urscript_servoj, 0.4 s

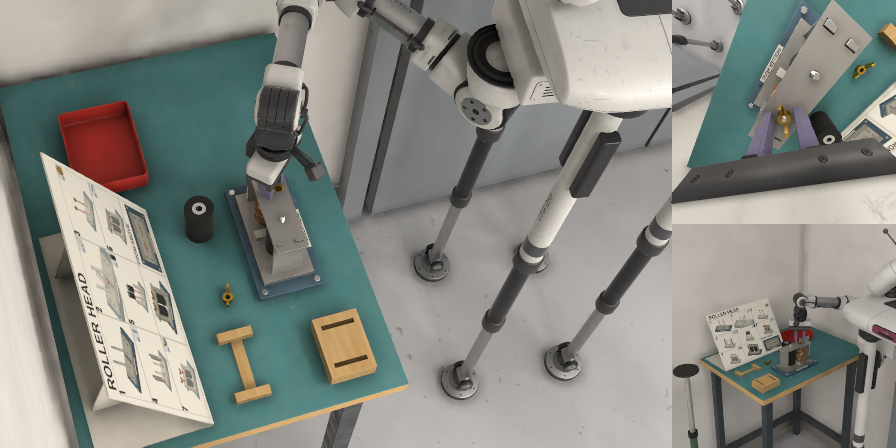R joints 45 104 -74 115 -70 99 -72, 645 105 139, 0 0 -100, 58 81 0, 28. Torso joints 570. Camera 848 1025 1701, -17 -46 -87, -98 18 9
servoj([0.7898, 1.8193, -1.2875, 1.9985, -1.2247, 1.7209, -1.2495])
rq_move(190)
set_torso([0.570])

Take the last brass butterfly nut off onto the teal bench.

servoj([0.7974, 1.8207, -1.2804, 2.0175, -1.2162, 1.7195, -1.2322])
rq_move(154)
